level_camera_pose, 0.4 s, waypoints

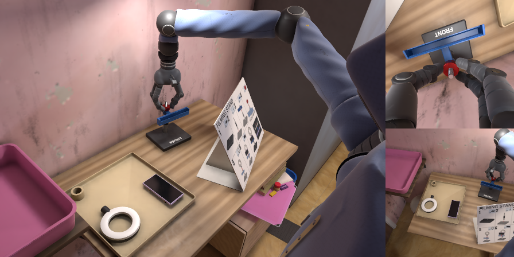R -60 684 1116, 0 100 1, -94 0 -34, 22, tips 0 -23 176, 15 21 177, -15 23 178. Base. Camera 851, 4 58 81, 100 -8 0
R485671529500600501406500466022t500500500i500500500m500500500 B500500500

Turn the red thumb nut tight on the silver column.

R485671528501600500403500524006t500520492i500490497m500486495
